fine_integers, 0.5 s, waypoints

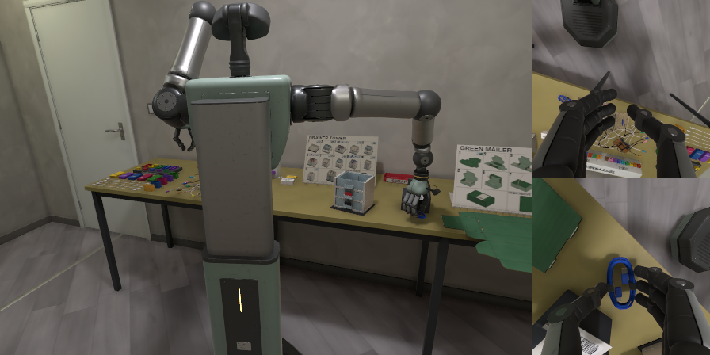R 361 -670 48, -1 0 -100, -53 85 0, 40, tips 0 -28 144, 23 26 146, 0 29 147, -23 27 146. L 398 331 334, 0 1 -100, -1 100 1, 15, tips 0 17 144, 23 -15 146, 0 -16 146, -23 -15 146. Base. Camera -966 -206 659, 94 13 -32, 12 -99 -4
36108,-66991,4831,8611,-30131,-36,3966,0,-2846,14425,2303,2637,14608,0,2891,14667,-2303,2695,14605,39839,33141,33441,-177,31366,144,1535,0,1746,14438,2303,-1515,14630,0,-1559,14619,-2303,-1529,14634,0,0,0

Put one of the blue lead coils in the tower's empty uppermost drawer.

36908,-65666,11735,7743,-30381,-47,2475,0,-1204,13929,2303,1788,14403,0,1643,14372,-2303,1741,14397,39829,33148,33443,-177,31367,143,1595,0,1758,14434,2303,-1526,14626,0,-1570,14614,-2303,-1611,14642,10,-5,0
